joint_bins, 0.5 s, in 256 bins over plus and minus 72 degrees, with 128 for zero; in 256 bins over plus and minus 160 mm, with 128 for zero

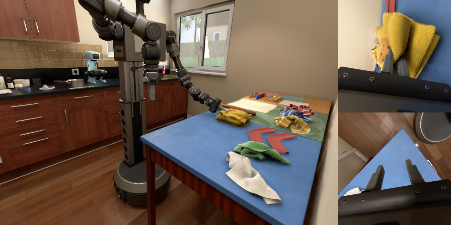R joints 102 32 -122 108 -63 2 104, 494 -251 1083, 0 0 -100, -87 49 0, 50. L joints 6 25 -30 77 18 -11 121, 609 336 895, 94 1 -33, -33 1 -94, 8. Torso joints 935. Base. Camera 1112 -723 1266, -68 66 -33, 69 72 2

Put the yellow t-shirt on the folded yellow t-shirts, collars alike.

128 128 128 128 128 128 128 116 128 130 126 132 129 125 129 56 128 128 128 128
